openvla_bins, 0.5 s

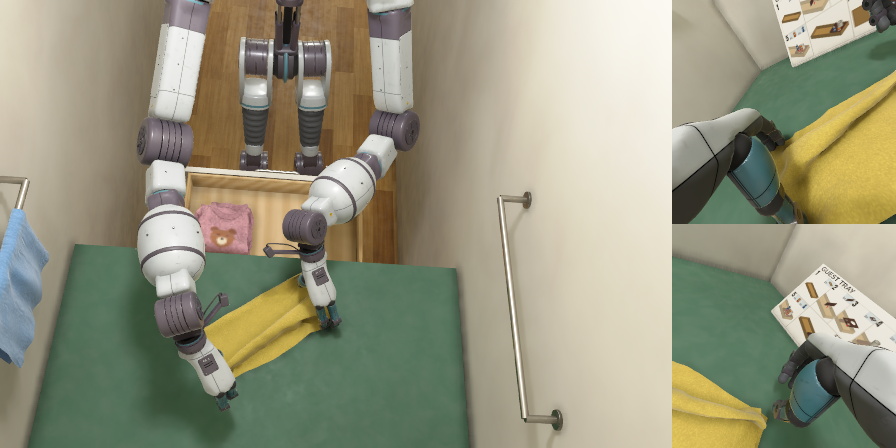R -270 371 1464, -11 46 88, 51 79 -35, 30, tips 21 33 153, 29 83 155, 6 83 155. L -56 212 1653, -10 48 87, -51 -78 37, 109, tips 22 12 151, 30 -117 155, 6 -117 154. Base. Camera 2385, 11 -45 -88

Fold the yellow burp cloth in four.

128 128 128 128 128 128 64 128 128 128 128 128 128 128 128 128 125 124 130 128 128 128 183 128 112 131 128 134 129 128 131 128 128 128 128
